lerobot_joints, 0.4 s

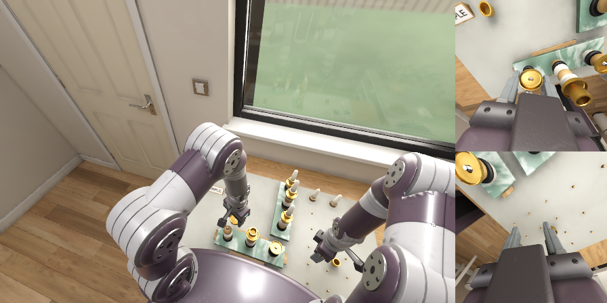R joints 11 24 38 120 -23 -1 -52, 303 -233 144, -1 1 -100, 90 -43 -1, 49. L joints -20 9 55 103 1 12 -9, 320 92 162, 0 0 -100, -47 -88 1, 47. Torso joints 806. Base. Camera 17 25 901, 64 22 -74, 32 -95 0
{"right_j1.pos": 10.7, "right_j2.pos": 23.7, "right_j3.pos": 38.1, "right_j4.pos": 119.7, "right_j5.pos": -22.7, "right_j6.pos": -1.2, "right_j7.pos": -52.4, "right_grip.pos": 53, "left_j1.pos": -20.1, "left_j2.pos": 9.4, "left_j3.pos": 55.2, "left_j4.pos": 103.0, "left_j5.pos": 1.4, "left_j6.pos": 12.3, "left_j7.pos": -9.0, "left_grip.pos": 50, "t1.pos": 806.0, "forward.pos": 0.0, "left.pos": 0.0, "turn_left.pos": 0.0}

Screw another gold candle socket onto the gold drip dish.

{"right_j1.pos": 24.5, "right_j2.pos": 34.7, "right_j3.pos": 35.8, "right_j4.pos": 110.1, "right_j5.pos": -37.7, "right_j6.pos": -0.3, "right_j7.pos": -69.0, "right_grip.pos": 48, "left_j1.pos": -19.6, "left_j2.pos": 6.7, "left_j3.pos": 55.6, "left_j4.pos": 106.2, "left_j5.pos": -0.4, "left_j6.pos": 11.9, "left_j7.pos": -7.1, "left_grip.pos": 40, "t1.pos": 808.3, "forward.pos": 0.0, "left.pos": 0.0, "turn_left.pos": 0.0}
